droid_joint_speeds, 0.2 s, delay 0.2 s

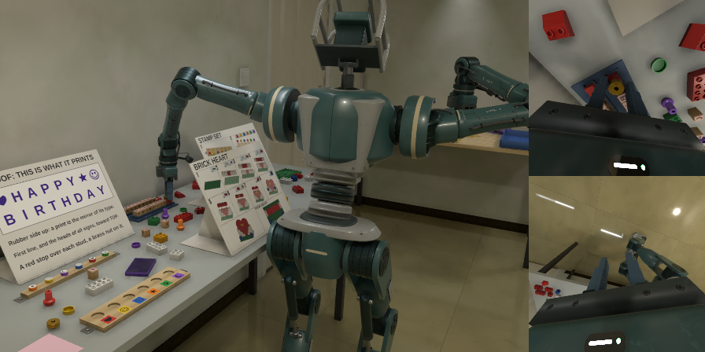R joints 121 71 -91 120 -67 108 114, 339 -301 345, 1 1 -100, -88 -48 -1, 31. L joints 48 121 -108 90 -58 39 -94, 50 670 44, -1 1 -100, -70 -72 0, 32. Torso joints 374. Base. Camera -1436 -425 633, 87 41 -27, 43 -90 2

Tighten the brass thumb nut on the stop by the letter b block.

[0.00, -0.01, 0.00, 0.00, 0.00, 0.00, 0.00, 0.72, -0.34, -0.08, 0.11, -0.08, 0.41, -0.11, 1.68, 0.62, 0.000, 0.000, 0.000, 0.00]
